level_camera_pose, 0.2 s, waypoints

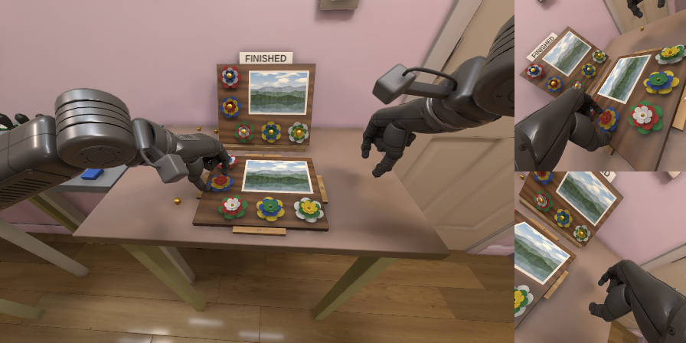R 219 232 274, 0 100 0, 2 0 100, 23, tips 15 21 125, 15 73 126, 7 44 74, -10 40 66, -22 39 59. L -97 288 287, 9 99 12, -59 15 -79, 25, tips 15 -19 124, 15 -75 125, 7 -43 75, -10 -40 66, -22 -39 60. Base. Head 3 26. Camera 1170, -1 68 73, 100 2 0
R555558318500600500502500600023t500500500i500500500m500500500r500500500l500500500 L476572322509599512441515421025t500500500i500500500m500500500r500500500l500500500 B500500500 E500500

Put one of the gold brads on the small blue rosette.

Rt500501500r500499500 Lr499500500 E501500
